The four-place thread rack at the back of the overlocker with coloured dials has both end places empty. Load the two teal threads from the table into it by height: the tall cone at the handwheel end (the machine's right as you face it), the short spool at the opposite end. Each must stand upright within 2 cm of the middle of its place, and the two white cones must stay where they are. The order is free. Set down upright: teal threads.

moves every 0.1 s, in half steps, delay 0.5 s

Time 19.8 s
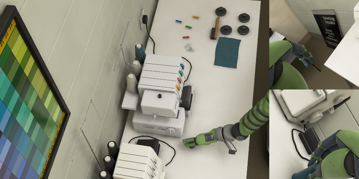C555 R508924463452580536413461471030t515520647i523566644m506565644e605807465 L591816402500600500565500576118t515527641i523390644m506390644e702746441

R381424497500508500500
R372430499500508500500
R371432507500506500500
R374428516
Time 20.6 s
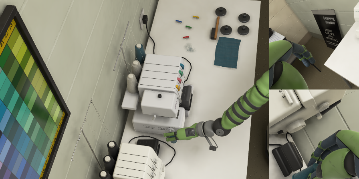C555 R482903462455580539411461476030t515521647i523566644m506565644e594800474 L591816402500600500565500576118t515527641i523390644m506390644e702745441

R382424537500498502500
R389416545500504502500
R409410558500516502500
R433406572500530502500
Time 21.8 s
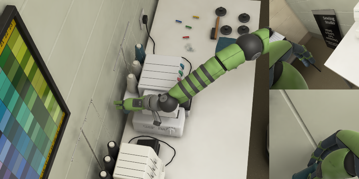C555 R439868486466580549408461499030t515521647i523566644m506565644e565806502 L591816402500600500565500576118t515527641i523390644m506390644e702745441

hold
hold
R504496501
hold
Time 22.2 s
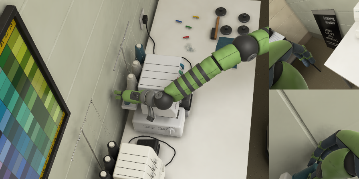C555 R439872496473580553409461512030t515521647i523566644m506565644e563810504 L591816402500600500565500576118t515527641i523390644m506390644e702745441

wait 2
R506498503
R509500506
R511502506
R511504506
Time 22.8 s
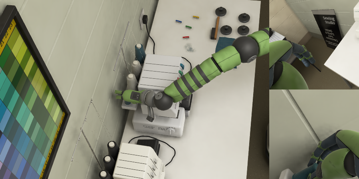C555 R439873497473580553409461513030t515521647i523566644m506565644e563811503 L591816402500600500565500576118t515527641i523390644m506390644e702745441

R511504506t502509500m500496499
R509506508
R509506508
R507508505
R508508503
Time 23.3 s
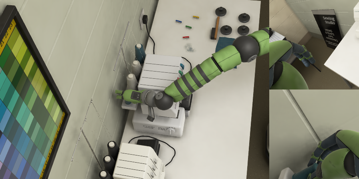C555 R440874497473580553409460513030t515521647i523566644m506565644e564809503 L591816402500600500565500576118t515527641i523390644m506390644e702745441

R506508501
R506508501
R504508501
R504508501
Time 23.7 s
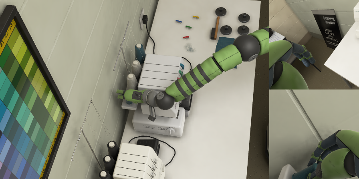C555 R441875498473580553409460513030t516521647i523566644m506565644e564808503 L591816402500600500565500576118t515527641i523390644m506390644e702745441

R504496501
hold
hold
hold
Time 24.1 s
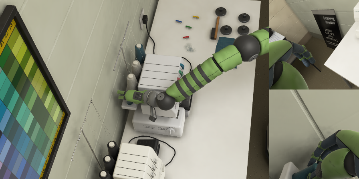C555 R441877499473580553409460513029t516521647i523566644m506565644e564808502 L591816402500600500565500576118t515527641i523390644m506390644e702745441

hold
hold
R502496500t500505500i499494498m500497499
Rt500501500i500499500m500499500
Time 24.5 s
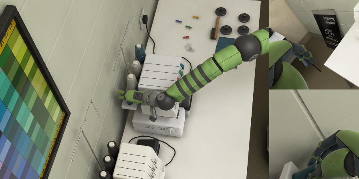C555 R442877499473580553409460513029t516521647i523566644m506565644e564808502 L591816402500600500565500576118t515527641i523390644m506390644e702745441

R500494500500502498500t500499500i500501500m500501500
R500492498t500499500i500502500m500502500
R500490498t500498500i500502500m500502500
R501486496t500498500i500502500m500503500
R499478492t500491500i500506500m500506500
R500470486t500486499i500511500m500511500
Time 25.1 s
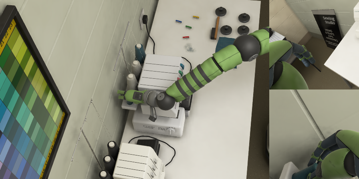C555 R441876499473580553409461513032t516520647i523567644m506566644e564808503 L591816402500600500565500576118t515527641i523390644m506390644e702745441

R502462478t500485498i500511499m500511499
R505452470500498500500i500506499
R506442463500496500500i500502500
R507434461500494500500
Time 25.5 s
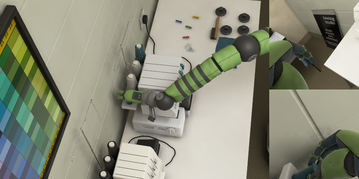C555 R441875498474580554409461514039t515516647i523571644m506570644e564809503 L591816402500600500565500576118t515527641i523390644m506390644e702745441

R510432463500494502500
R514432466
R532432469500500502500
R548432469500504500500
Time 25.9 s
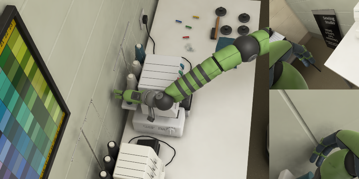C555 R441869494474580554409461513064t515502645i523581643m506580643e564809503 L591816402500600500565500576118t515527641i523390644m506390644e702745441

R565442472
R571452475500504500500e546428479
R566468482
R553478488
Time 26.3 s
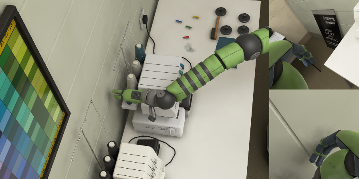C555 R442858488472580553409461511064t515502645i523581644m506580643e566805502 L591816402500600500565500576118t515527641i523390644m506390644e702745441

R533488495
hold
hold
hold
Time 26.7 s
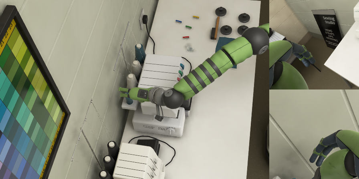C555 R452850483473580553409461512064t515502645i523581644m506580643e573793499 L591816402500600500565500576118t515527641i523390644m506390644e702745441

hold
hold
hold
R504496499
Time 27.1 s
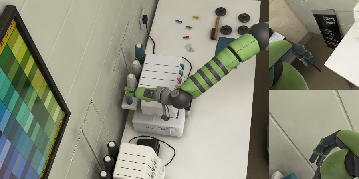C555 R456849483473580553409461513064t515502645i523581644m506580643e576789498 L591816402500600500565500576118t515527641i523390644m506390644e702745441

hold
hold
R504496499
hold
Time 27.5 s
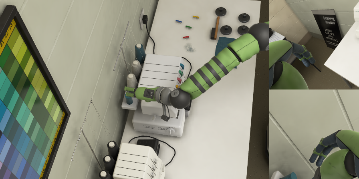C555 R456849483473580553409461513064t515502645i523581644m506580643e576789498 L591816402500600500565500576118t515527641i523390644m506390644e702745441

hold
hold
hold
hold
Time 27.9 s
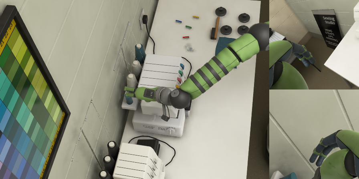C555 R456849483473580553409461513064t515502645i523581644m506580643e576789498 L591816402500600500565500576118t515527641i523390644m506390644e702745441

done
